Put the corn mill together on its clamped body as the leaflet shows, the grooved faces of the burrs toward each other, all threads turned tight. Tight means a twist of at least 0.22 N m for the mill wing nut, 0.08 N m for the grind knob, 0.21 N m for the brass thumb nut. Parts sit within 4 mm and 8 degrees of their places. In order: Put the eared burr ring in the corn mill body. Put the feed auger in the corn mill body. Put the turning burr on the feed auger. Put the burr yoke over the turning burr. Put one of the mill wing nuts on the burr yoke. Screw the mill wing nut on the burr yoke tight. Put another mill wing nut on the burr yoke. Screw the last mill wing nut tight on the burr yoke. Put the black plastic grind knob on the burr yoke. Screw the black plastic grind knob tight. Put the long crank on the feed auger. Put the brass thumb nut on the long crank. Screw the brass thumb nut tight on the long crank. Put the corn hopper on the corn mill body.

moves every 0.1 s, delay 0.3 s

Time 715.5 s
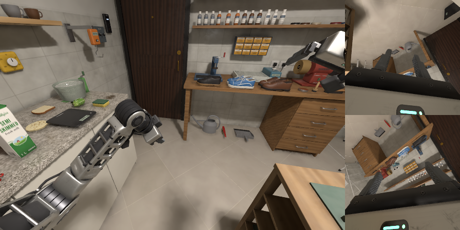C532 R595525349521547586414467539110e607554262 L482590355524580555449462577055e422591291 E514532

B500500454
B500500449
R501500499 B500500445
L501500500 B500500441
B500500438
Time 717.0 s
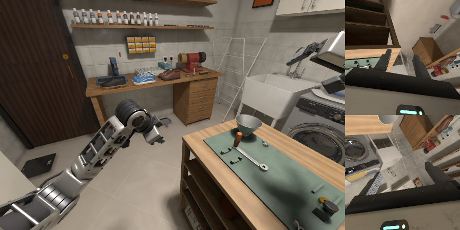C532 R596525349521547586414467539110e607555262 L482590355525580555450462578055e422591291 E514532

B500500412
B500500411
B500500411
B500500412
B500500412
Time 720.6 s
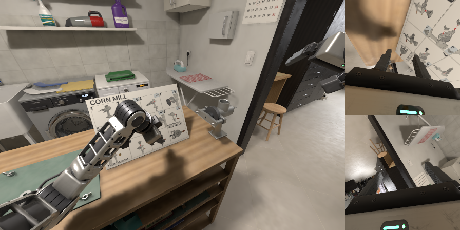C532 R595525349521547586414467539110e607554262 L482590355524580555449462577055e422591291 E514532

L451497483497496505497
L443497481495495505500e454486483
L438498479495494505500e440471479
L436498478495492505500e434460473
L436497478494491504497e442460467
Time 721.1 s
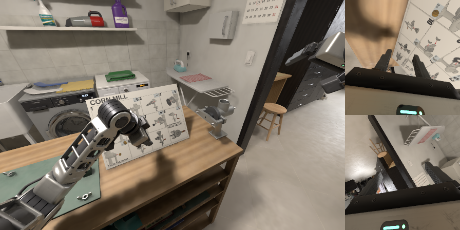C532 R595525349521547586414467539110e607554262 L464589349517583553448462576052e407588285 E514532

L436496478494490504500e456468461
L437496478495490504500e470481458
L437497478495489504500e483495459
L436497478495488504500e488500459
L435497478496488504500e491497460
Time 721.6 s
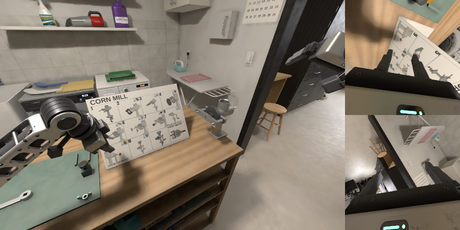C532 R595525349521547586414467539110e607554262 L431588337503588547439464571049e380571266 E514532

L435497478496488504496e493497462
L435498478496488504500e495495465
L434498478496488505500e497496468
L434497477496489506500e498494471
L434497477497489506497e500496475
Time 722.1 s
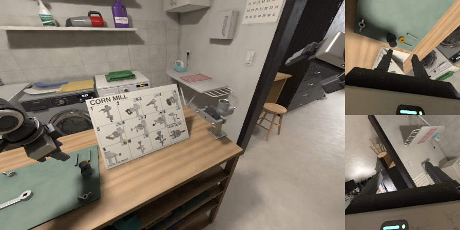C532 R595525349521547586414467539110e607555262 L397585326489591539428465560045e376570246 E514532

L434497477497490506500e502500480
L434497476496491506500e502500485
L434497476496491506500e501498488
L435499476496492507500e500496490
L439505479496494507500e500497491
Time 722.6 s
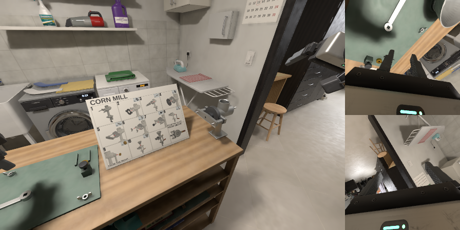C532 R595525349521547586414467539110e607554262 L364583314474591531422461549042e376568234 E514532

L447513482497495506497e500498493
L465519489
L481522495499498502500
L493516498499499501500
hold
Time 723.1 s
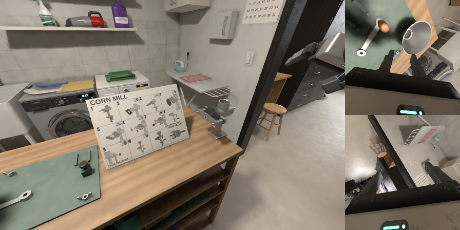C532 R595525349521547586414467539110e607554262 L334585305462590522421456543039e376567230 E514532

hold
hold
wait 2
L497509501
L495518502
L494523502
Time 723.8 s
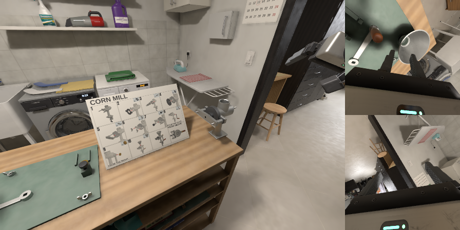C532 R595525349521547586414467539110e607554262 L331590304461589521421455542039e376568230 E514532

L494523502
L495521502
L496518502
L498510502
hold
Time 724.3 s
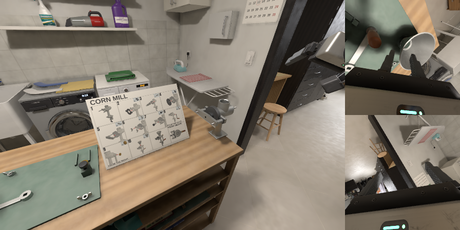C532 R595525349521547586414467539110e607554262 L328600305461590521421455542039e377570229 E514532

L500500500
hold
L500500500500500500461
hold
hold
hold
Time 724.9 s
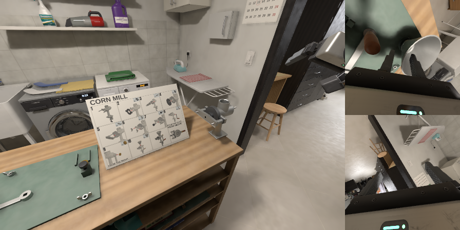C532 R595525349521547586414467539110e607554262 L327603305461589521421455542039e378571230 E514532

hold
hold
L500492500
L500484498
L500482489
L501487478
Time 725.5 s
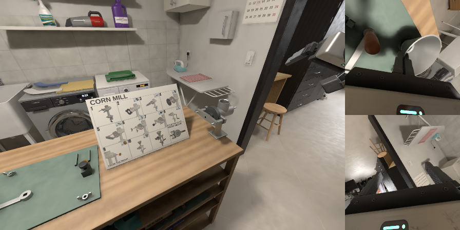C532 R595525349521547586414467539110e607554262 L328603305461590521421456543003e377570230 E514532

L501493468
L502496463
L502499462
L501501467
L501506478e513509486
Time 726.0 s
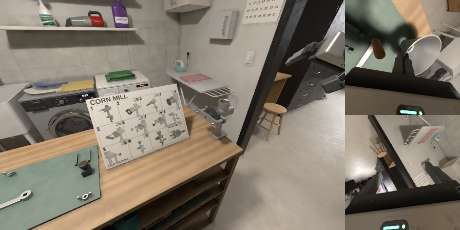C532 R595525349521547586414467539110e607554262 L328597293461590521421456543003e381572221 E514532

L501510490e511514497
L500513498e508513502
L500513500
L500507500
hold
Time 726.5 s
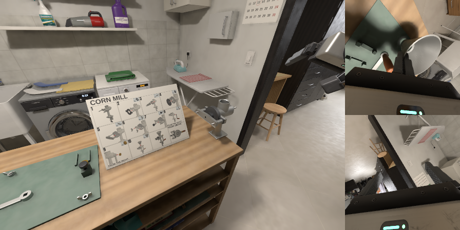C532 R595525349521547586414467539110e607554262 L329601283461590521421456542003e387577215 E514532

hold
L500500500500500500537
hold
hold
hold
L501499499
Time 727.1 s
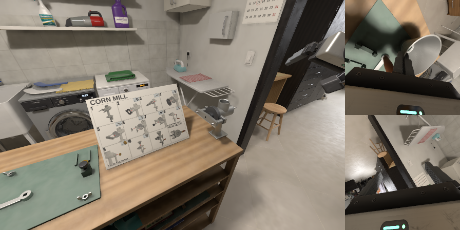C532 R595525349521547586414467539110e607554262 L328603283461590521421456543023e388578215 E514532

L504492497
L507484496
L509479495
L509480495500500501500
L506488497
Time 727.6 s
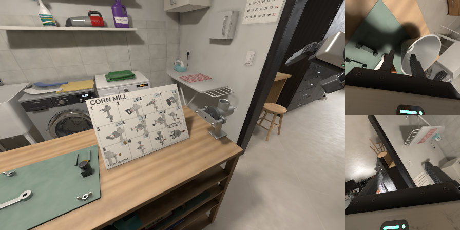C532 R595525349521547586414467539110e607554262 L330601282461590521421456543040e388578214 E514532

hold
hold
hold
hold
L504491499
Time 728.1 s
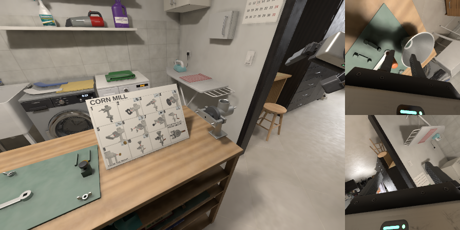C532 R595525349521547586414467539110e607554262 L333594281460589521421455542040e387577213 E514532

L507482499501498499503
L508479503505491498500
L506481509509483497500
L503486513513475496500
L501491514515470495500
L499495515517468494500e498506516
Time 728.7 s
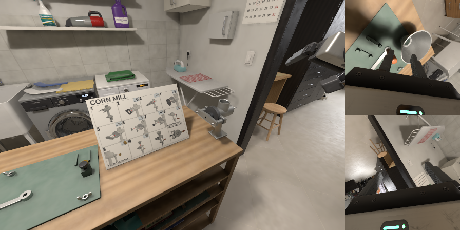C532 R595525349521547586414467539110e607554262 L335588282460589522417455533043e386577216 E514532

L498496517517468494503e496501513
L498496518518469494500e497504516
L498496518518469494500
L498497518518469493500
L498498518519469493500
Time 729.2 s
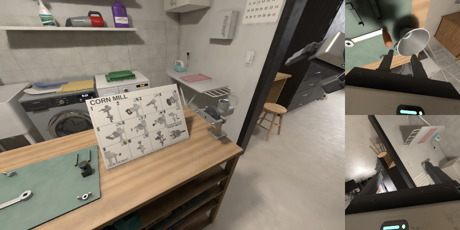C532 R595525349521547586414467539110e607555262 L335584290456586524412463472046e384580225 E514532

L498499518519469493500
L498500518519469493503
L498500518519470493500
L498501517519470492500
L499502517517470489500
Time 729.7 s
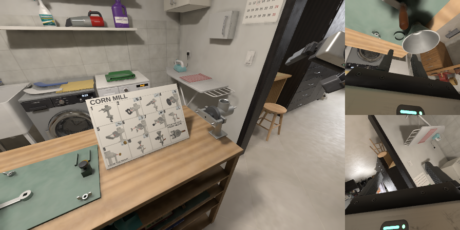C532 R595525349521547586414467539110e607554263 L334582299452583527441491420047e386585238 E514532

L500504517515470486500
L500505517513470484500e500496529
L501507517511470483503
L501508516509469483500
L501508516507469483500
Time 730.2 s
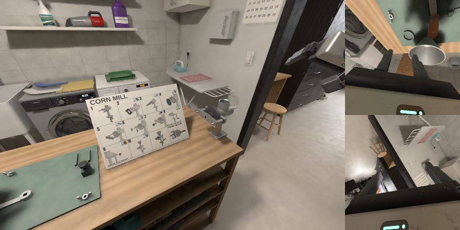C532 R595525349521547586414467539110e607554262 L333583308454585525495526404049e388587253 E514532

L501509516506468484500
L501510516506468484500
L501510516505467485500
L501510516503466486503e500484522
L501511516501466487500e499483520
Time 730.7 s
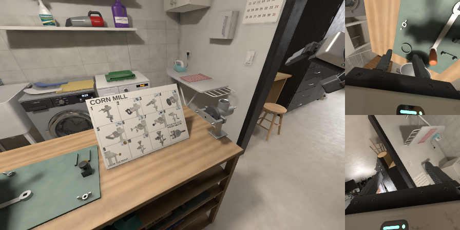C532 R595525349521547586414467539110e607554262 L334588317470594516556531423052e389582270 E514532

L501511515501466487500
L501511515500466488500
L501511514498467489500
L501515512497471491500
L501520511498477493500
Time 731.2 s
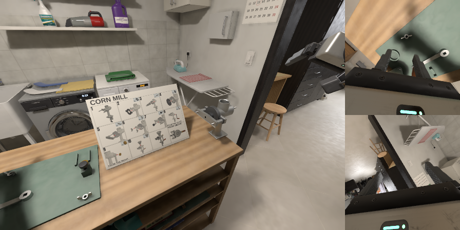C532 R595525349521547586414467539110e607554262 L334594325489599506596513474055e389572282 E514532

L501523508499487497500
L500521504
L500514501
L500505500500500500500
hold
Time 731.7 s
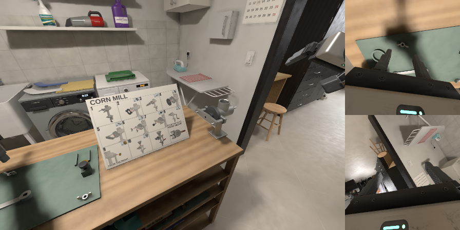C532 R595525349521547586414467539110e607554262 L335604331500600500599500513055e390566288 E514532

hold
L499509500
L499518500500501500500
L500523500
L500522500
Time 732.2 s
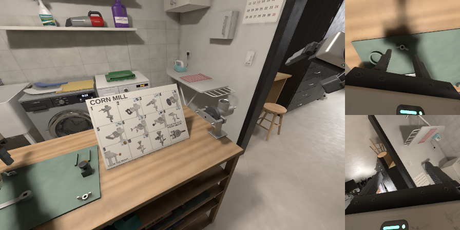C532 R595525349521547586414467539110e607554262 L335606331500600500599500514055e390567287 E514532

L500521499
L500518500
L500511500
hold
hold
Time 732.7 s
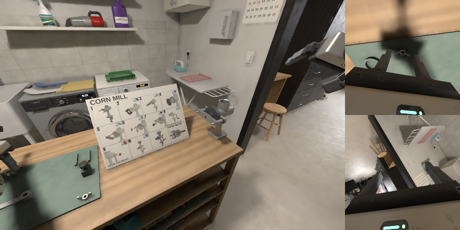C532 R595525349521547586414467539110e607554262 L335618331500600499599500513055e391570286 E514532

hold
L500500500501500500460
L500500500501500500460
L500500500500500500460
L500500501500500500490
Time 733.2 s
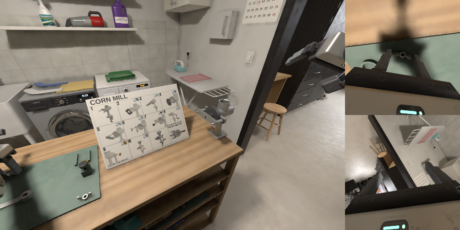C532 R595525349521547586414467539110e607554262 L335619331500600500599500513041e391570286 E514532

L500500501500500500490
L500500500500500500490
hold
hold
hold
hold
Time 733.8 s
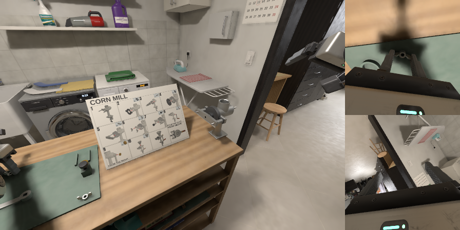C532 R595525349521547586414467539110e607554262 L335619331500600500599500513041e391570286 E514532

hold
L500490500
L501479500
L504467500
L509462500500501499500
L513473500501502498500
L514489500501502497500
L514498500501502496500
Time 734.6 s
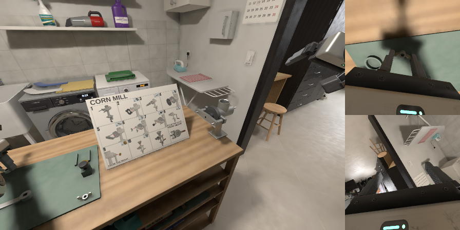C532 R595525349521547586414467539110e607554262 L336609331500600500599500513041e391569287 E514532

L511497501502502497500e508505505
L511496501503502498500e523501522
L514497501502502497500e532495532
L517499500500502496500e527494526
L515499500500502497500e519495518
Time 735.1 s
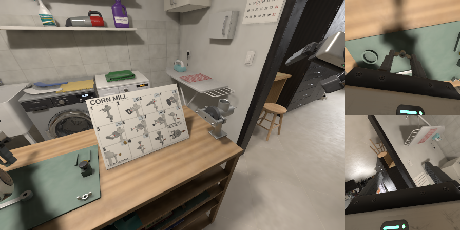C532 R595525349521547586414467539110e607554262 L342603331504600504600495509041e397572291 E514532

L514498500501502497500e518494516
L529497501504505494500e533487526
L550496501506508490500e551479535
L565496501508511488500e559473534
L569496501509512488500e556469527
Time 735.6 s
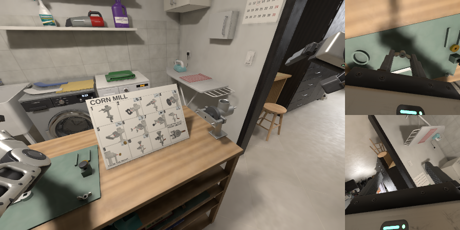C532 R595525349521547586414467539110e607554262 L351602331511599507599488505041e411568304 E514532

L568496501510512488500e552470519
L567495502511513488500e547472512
L567495505512514488500e542464509
L567494507513514489500e539454506
L567494510515515490500e535450502
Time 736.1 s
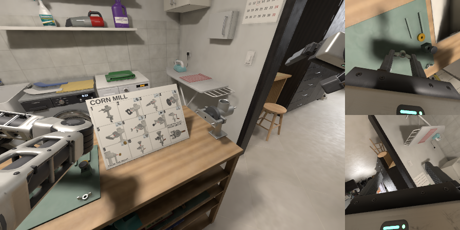C532 R595525349521547586414467539110e607554262 L384600332534592519593470482041e440554316 E514532

L566494513516515491500e528448497
L564494516517514491500e519449494
L563493519518513491500e515452491
L563493521518512491500e515470491
L562493524518511491500e519486492
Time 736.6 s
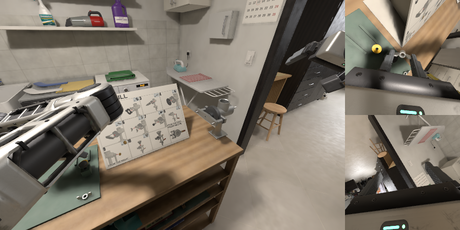C532 R595525349521547586414467539110e607554262 L420598337556577530578463449041e457528317 E514532

L559493527518509491500
L558493529517507491500
L557493532516505490500
L555493534515504490500
L553493536514503489500e513511497
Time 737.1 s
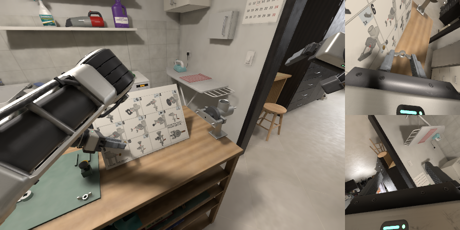C532 R595525349521547586414467539110e607555262 L452594349574555539560473424041e467519312 E514532

L553493537513502489500
L553494536511501488500
L553493536510500487500
L551493537509499487500e507523500
L551493537508499487500e511532498
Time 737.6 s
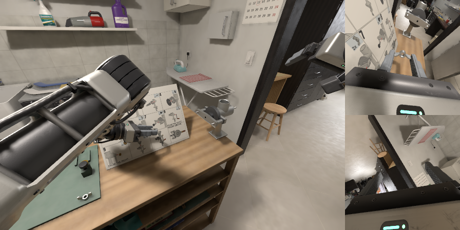C532 R595525349521547586414467539110e607555262 L482591368585528544550483415041e474524310 E514532

L548495533506499489500e514536496
L544497528504499491500e509534495
L536498521e507527496
L526500515500499498500e503518498
L515501508
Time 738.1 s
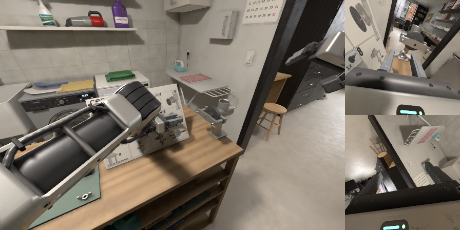C532 R595524349521547586414467539110e607554263 L509586386589503546546485412041e478538309 E514532

L505502504
hold
hold
L499500500
hold
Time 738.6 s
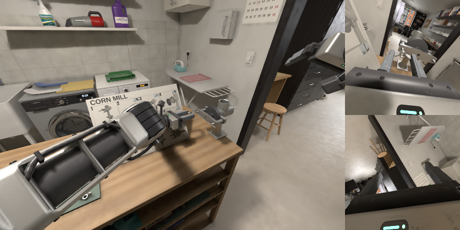C532 R595525349521547586414467539110e607555262 L519587391588500547546484413041e479544308 E514532

hold
L499500500
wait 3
L502501501
L504501502500501500500
L505501503
L505501503
L505501502
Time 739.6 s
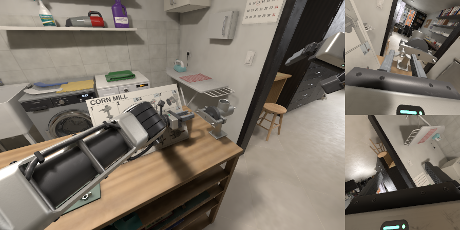C532 R595525349521547586414467539110e607555262 L519587392588500547546484413041e479544309 E514532

L505500502
L505499503
L505500503
L505500502
L506501503499500501500e502505498
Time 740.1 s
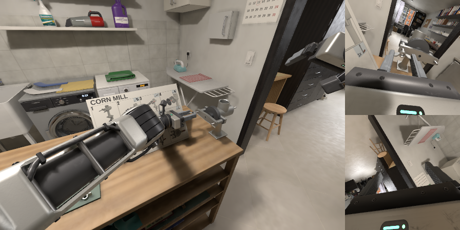C532 R595525349521547586414467539110e607555262 L522587393589500546546484412041e478546309 E514532

L507501504e502506498
L506501503e501505499
L503500502
hold
L501501501500500500500
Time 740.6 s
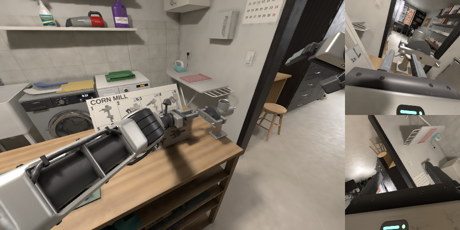C532 R595525349521547586414467539110e607555262 L525587394589501546545484412041e478548308 E514532

hold
hold
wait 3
L501501501503500502500
L501501501522500512500
L501501501542500522500
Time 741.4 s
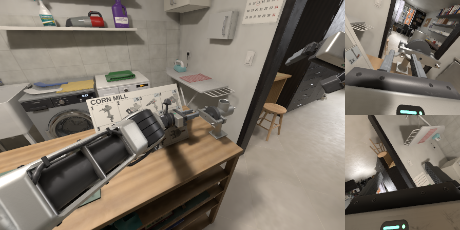C532 R595525349521547586414467539110e607554263 L525587394589501546545484412041e478548308 E514532

L501501501552500527500
L501501501553500529500
L501501501554499529500
L501501501554499529500e505507497
L501501501554500529500
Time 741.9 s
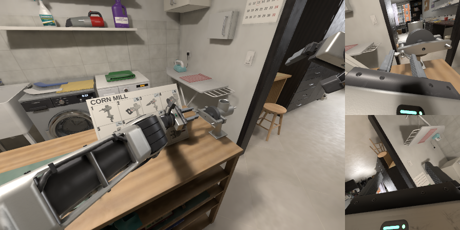C532 R595525349521547586414467539110e607554263 L525587394588501547537558428041e481551306 E514532

L501502501554500529500
L501502501554499529500
L501502501554499529500
L501502501554500529500e499508498
L501502501554500529500
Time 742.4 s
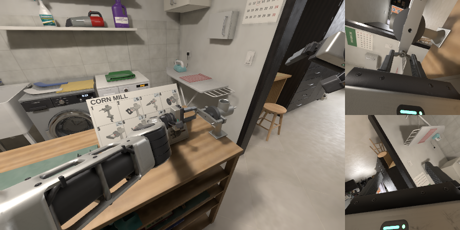C532 R595525349521547586414467539110e607554263 L525587395588500548492599514041e483555304 E514532

L500502501554500529500
L500502501554500529500
L501502501554499529500e498508500
L501501501554499529500
L500501502554499529500
